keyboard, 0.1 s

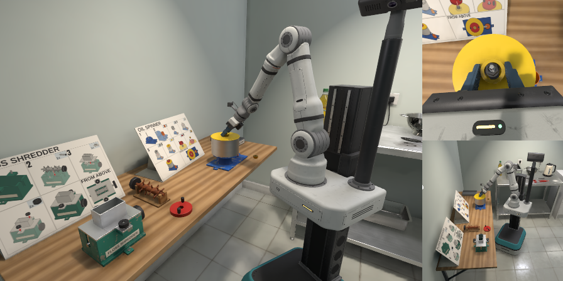R 74 357 1224, -56 77 32, 49 -1 87, 44. Base. Camera 542, 0 31 95, 100 2 0

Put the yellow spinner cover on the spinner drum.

> z16
